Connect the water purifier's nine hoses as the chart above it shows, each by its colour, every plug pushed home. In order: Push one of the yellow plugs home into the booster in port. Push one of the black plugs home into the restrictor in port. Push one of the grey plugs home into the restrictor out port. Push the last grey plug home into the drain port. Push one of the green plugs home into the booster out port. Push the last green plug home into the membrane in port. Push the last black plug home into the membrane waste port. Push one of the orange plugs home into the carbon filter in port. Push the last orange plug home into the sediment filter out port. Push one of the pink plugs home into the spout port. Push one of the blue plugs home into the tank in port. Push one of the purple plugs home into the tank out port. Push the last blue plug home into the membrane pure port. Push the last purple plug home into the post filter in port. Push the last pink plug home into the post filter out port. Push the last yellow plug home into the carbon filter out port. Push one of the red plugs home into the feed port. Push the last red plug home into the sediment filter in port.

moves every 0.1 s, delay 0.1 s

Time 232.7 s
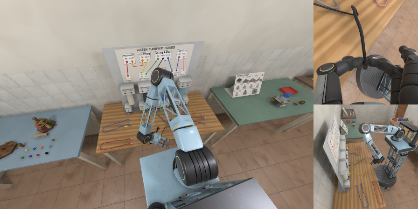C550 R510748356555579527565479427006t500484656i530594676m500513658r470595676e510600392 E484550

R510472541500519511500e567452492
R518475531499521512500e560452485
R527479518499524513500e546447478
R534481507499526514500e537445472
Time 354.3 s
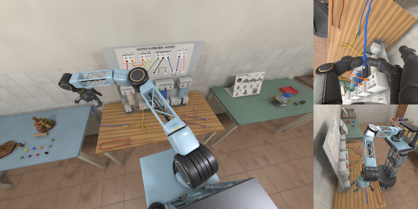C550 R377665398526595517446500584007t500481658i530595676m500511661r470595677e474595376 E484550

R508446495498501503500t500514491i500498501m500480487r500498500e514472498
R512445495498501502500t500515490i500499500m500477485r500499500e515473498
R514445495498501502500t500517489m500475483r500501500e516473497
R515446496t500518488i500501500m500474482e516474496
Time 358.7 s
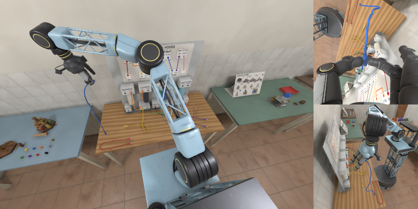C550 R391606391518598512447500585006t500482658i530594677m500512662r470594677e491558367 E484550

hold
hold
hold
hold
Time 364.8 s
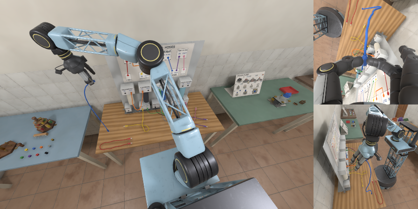C550 R391606391518598512447500585006t500482659i530594677m500512662r470595676e491558367 E484550

R546500495t500510494m500482489e547464491
R549500495499501501500t500513492i500500499m500479486e550472495
R548503495t500515491m500476483e552479498
R549503495499500501500t500516490m500474481e552483497
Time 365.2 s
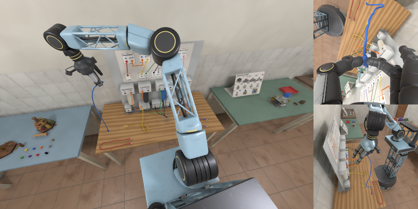C550 R407607389517598512447499585006t500482659i530594677m500512662r470595676e509545364 E484550

R552502494499500501500t500518488m500471478e552484495
R552502493498501501500m500470477e551486493
R550505494t500519487e549488491
R549508495e548491490
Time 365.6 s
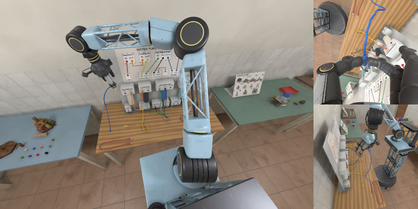C550 R429609386516598511447499585006t500482659i530594676m500512662r470595676e532538361 E484550

R549510494498500500500e547494490
R549513494498500501500e547496490
R550519495499501501500e547499491
R550524496e546502491
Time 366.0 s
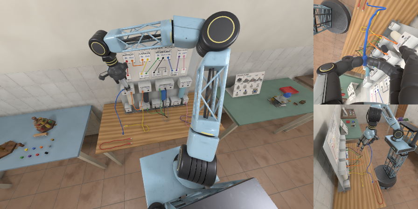C550 R450614383515598510447499585006t500482659i530594676m500512662r470595676e553534356 E484550

R549528496498501500500e544505492
R547530495498501501500e543507492
R547531495499502501500e542509491
R547531495e541510490
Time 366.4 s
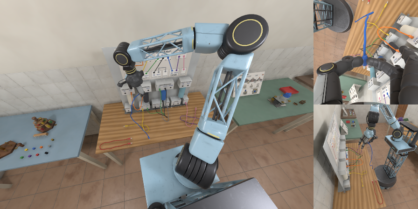C550 R472626381514599509449499586006t500482659i530594676m500512662r470595676e573536351 E484550

R547532496499501500500e540511490
R546532497499501501500e539512489
R545533497e538513488
R545533496499502500500e535514487
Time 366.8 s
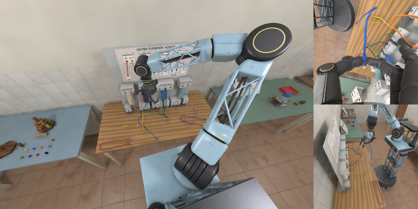C550 R492640379513599508450499587006t500482659i530594676m500512662r470595676e592541346 E484550

R545534497e534514487
R544534498e532514486
R544534498500501500500e531515486
R544535498500502500500e530515485
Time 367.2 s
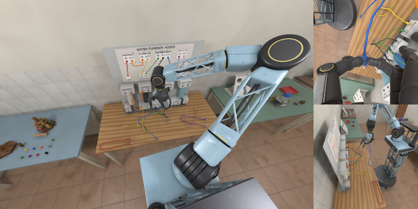C550 R512655378512599507452500588006t500482659i530594676m500512662r470595676e607547340 E484550

R544535498500502500500e529516484
R543535497e528517483
R543535497500501500500e528517483
R543534498501502500500e527517482
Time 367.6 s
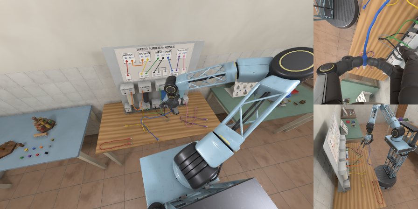C550 R531671377512599506454500589006t500482659i530594676m500512662r470595676e620554333 E484550

R544534498e526519481
R544535498500501499500e525520482
R542537498500502499500e524521484
R539539500501502500500e522523486
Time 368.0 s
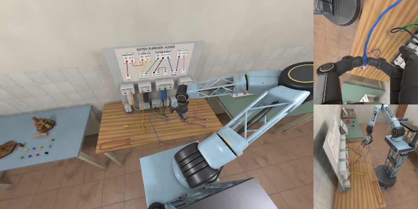C550 R551687376513599506456500590006t500482659i530594676m500512662r470595676e632563325 E484550

R533541501e519526493
R527543501502501499500e516529500
R519545503m500471478e513532507
R513546505502500499500e512537511
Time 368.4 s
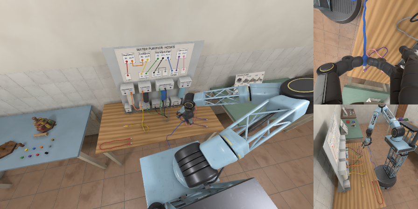C550 R566705376513599506458499591006t500482659i530594676m500512662r470595676e641575322 E484550

R508547506503500500500e509540514
R504548506503500500500e507542516
R502549506503500500500e506545515
R501549507503500499500e506546514
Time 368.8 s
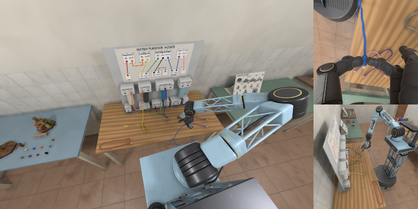C550 R571726378513599509458497591006t500482659i530594676m500512662r470595676e645592327 E484550

R502547506503500499500e504543512
R502544506e503541509
R501536505502500500500
R501528504
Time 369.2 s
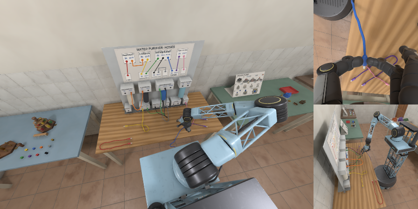C550 R572747381513598512458495591006t500482659i530594676m500512662r470595676e647612332 E484550

R501523503
R500522502501500500500
R500522502i500500501m500472480r500499501e500520502
R501522502t500515489i500497502m500476484r500497502e499521502
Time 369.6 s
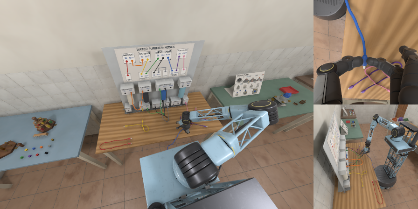C550 R572757382513598513458494591006t500482659i530594676m500512662r470595676e647621335 E484550

R501521502t500512492i500494503m500481489r500494503
R500520502t500510493i500496501m500485491r500496501
R500513501i500499500r500499500
Ri500501500m500482488r500503499
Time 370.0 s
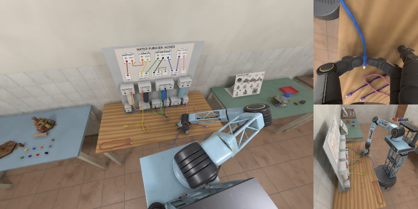C550 R573767383513598514458492590006t500482659i530593677m500512662r470590678e646629335 E484550

Rt500513493m500479486r500504499
Rt500514491i500499501m500476483r500503499
Rt500516490m500474481
Rt500517489m500473480
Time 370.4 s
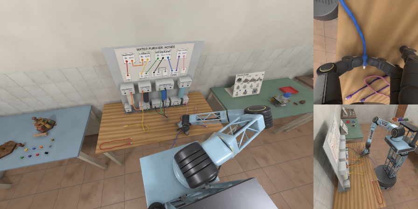C550 R573768383511598516458490590006t500482659i530596676m500512662r470594677e647630334 E484550

Rt500519488m500471478
R500503501
hold
Rt500519487
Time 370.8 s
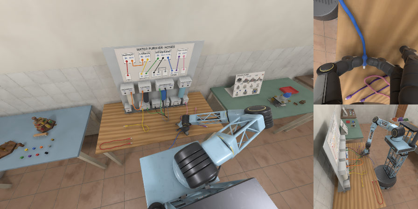C550 R573768383511598516458490590006t500482659i530596676m500511662r470594677e647630334 E484550

hold
hold
hold
hold
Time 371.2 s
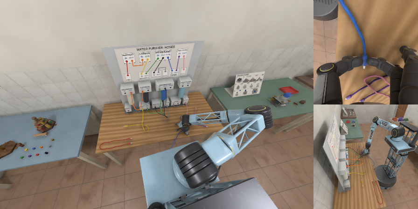C550 R573768383511598516458490590006t500482659i530596676m500511662r470594677e647630334 E484550

hold
hold
hold
hold
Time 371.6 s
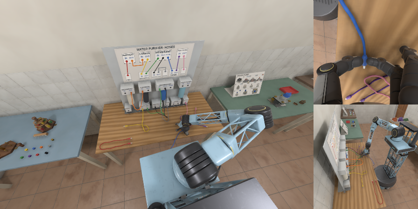C550 R573768383511598516458490590006t500482659i530596676m500511662r470594677e647630334 E484550

hold
hold
hold
hold
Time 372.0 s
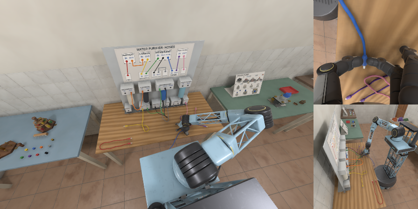C550 R573768383511598516458490590006t500482659i530596676m500511662r470594677e647630334 E484550

hold
hold
hold
hold
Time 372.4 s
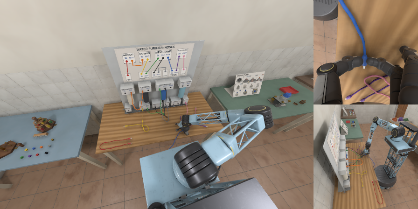C550 R573768383511598516458490590006t500482659i530596676m500511662r470594677e647630334 E484550

hold
hold
hold
hold
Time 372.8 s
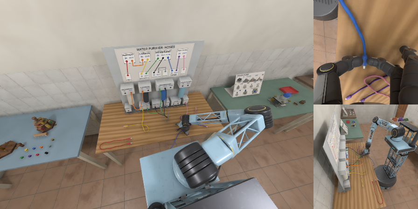C550 R573768383511598516458490590006t500482659i530596676m500511662r470594677e647630334 E484550

hold
hold
hold
hold
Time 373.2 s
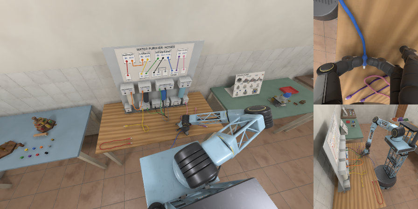C550 R573768383511598516458490590006t500482659i530596676m500511662r470594677e647630334 E484550

hold
hold
hold
hold
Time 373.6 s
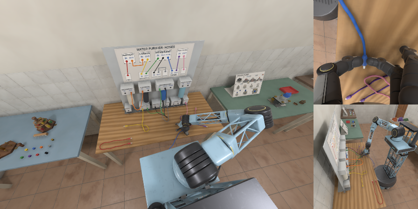C550 R573768383511598516458490590006t500482659i530596676m500511662r470594677e647630334 E484550

hold
hold
hold
hold
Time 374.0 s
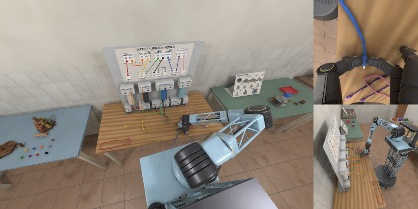C550 R573768383511598516458490590006t500482659i530596676m500511662r470594677e647630334 E484550

hold
hold
hold
hold
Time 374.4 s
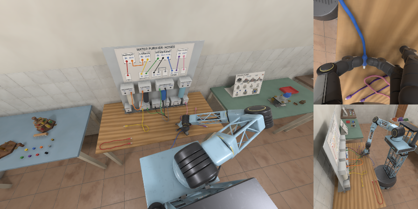C550 R573768383511598516458490590006t500482659i530596676m500511662r470594677e647630334 E484550

hold
hold
hold
hold
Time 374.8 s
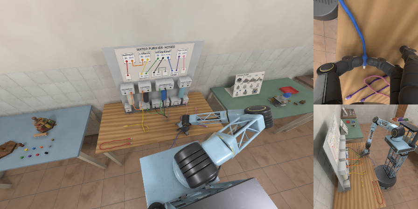C550 R573768383511598516458490590006t500482659i530596676m500511662r470594677e647630334 E484550

hold
hold
hold
hold
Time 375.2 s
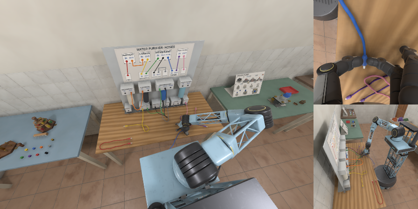C550 R573768383511598516458490590006t500482659i530596676m500511662r470594677e647630334 E484550

hold
hold
hold
hold
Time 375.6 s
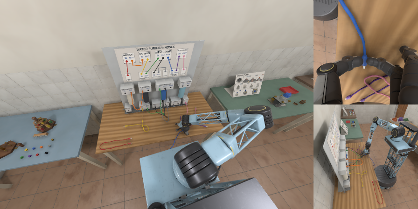C550 R573768383511598516458490590006t500482659i530596676m500511662r470594677e647630334 E484550

hold
hold
hold
hold
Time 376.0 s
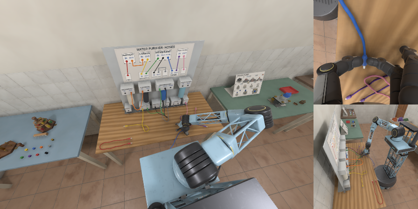C550 R573768383511598516458490590006t500482659i530596676m500511662r470594677e647630334 E484550

hold
hold
Rt500519486m500471479
hold
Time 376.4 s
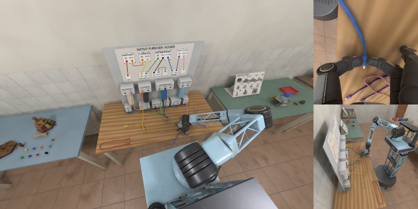C550 R573768383511598516458490590006t500482659i530596676m500511662r470594677e647630334 E484550

hold
hold
hold
hold
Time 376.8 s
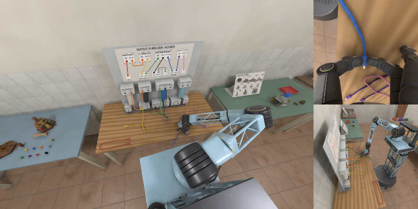C550 R573768383511598516458490590006t500482659i530596676m500511662r470594677e647630334 E484550

hold
R500495505498496498500e495492509
R501486509498491498500
R501478513498486498500
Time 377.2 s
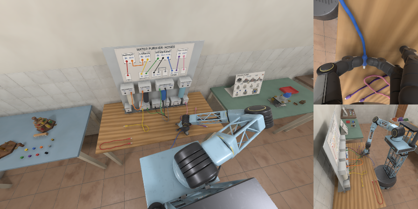C550 R573767384511598516456490589006t500482659i530595676m500511662r470594677e647629334 E484550

R501474515499484498500e491461512
R501475518499482499500e491464509
R500480521499481500500
R500485524500481500500
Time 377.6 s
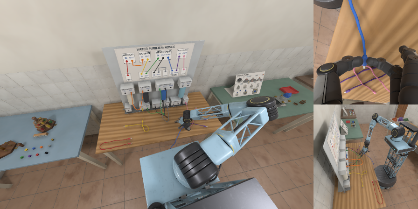C550 R573757390509598517436493576006t500482659i530594677m500511662r470594677e644614338 E484550

R501490526500482500500
R500493527500482500500e487481513
R501495529500481500500e487484513
R500496529500481501500e485485514
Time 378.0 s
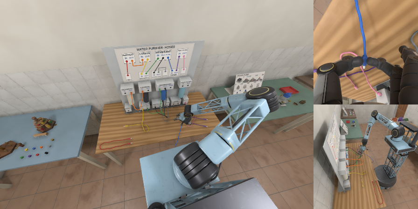C550 R573752401505598519417493555006t500482659i530594677m500511662r470594677e638603344 E484550

R500496528500481501500e484486514
R500496528500481500500e485488514
R500496529500482500500e486490513
R499498531500482500500e487495513
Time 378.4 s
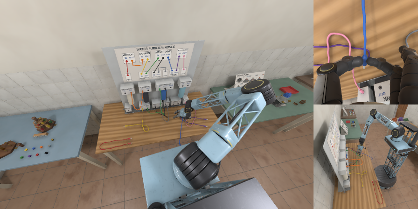C550 R573751412499598519405493532006t500482659i530594677m500511662r470594677e632596350 E484550

R498499532500481500500e490502512
R497500532501482500500
R496503532501484500500
R495506532501486500500e495519511
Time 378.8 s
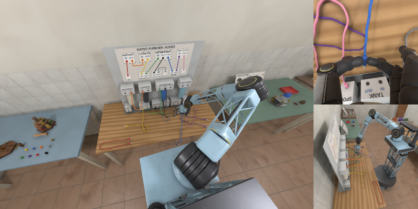C550 R572750428493598518400493501006t500482659i530594677m500511662r470594677e627597356 E484550

R493508532501488500500e496524511
R493510530501491500500
R493513526502492500500
R494517518502494500500t500518487m500473482
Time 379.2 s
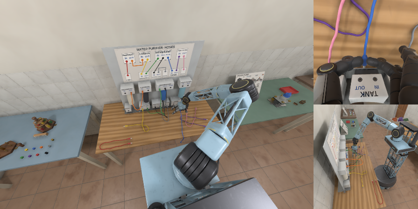C550 R570753442490598517402493482006t500482659i530594677m500511662r470594677e624606361 E484550

R497520510501497500500t500515489i500497501m500478486r500497501
R500521504t500512492i500495502m500483490r500495502e498521505
R499522501t500510493i500497501m500486492r500497501
R500521500i500500499r500501500
